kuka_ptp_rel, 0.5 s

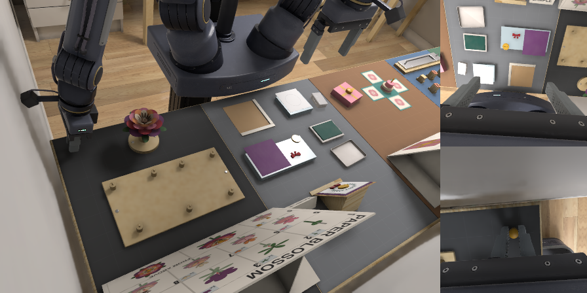R joints 41 20 -22 117 -25 18 52, 226 -550 26, 0 -21 -98, -100 -1 0, 15. L joints -44 24 -2 88 -14 82 46, 377 -5 308, 0 0 -100, 0 -100 0, 110. Torso joints 501. Base. Camera 753 -570 677, -47 43 -77, 47 86 20

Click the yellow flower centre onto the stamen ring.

R: PTP_REL {A1 -3.26, A2 -6.29, A3 -0.78, A4 0.95, A5 -0.96, A6 5.90, A7 0.68}
R: GRIP(0.2)
